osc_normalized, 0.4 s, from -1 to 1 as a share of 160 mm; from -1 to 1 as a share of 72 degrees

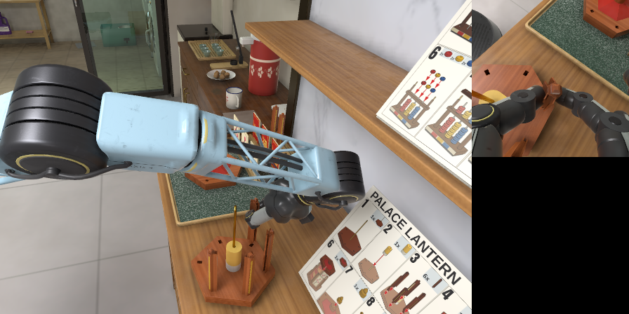R 665 -408 941, -2 67 -75, 99 11 7, 7, tips 0 -16 174, 30 94 177, 0 14 176, -30 95 176. Base. Camera 174 -806 1533, 59 57 -57, 71 -70 3

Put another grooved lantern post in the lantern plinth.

[-0.001, -0.002, -0.051, 0.000, 0.000, 0.000, 1.00, 0.000, 0.000, 0.000, 0.000, 0.000, 0.000, 0.000, 0.000, 0.000, 0.000, 0.000, 0.000, 0.000, 0.000, 0.000]
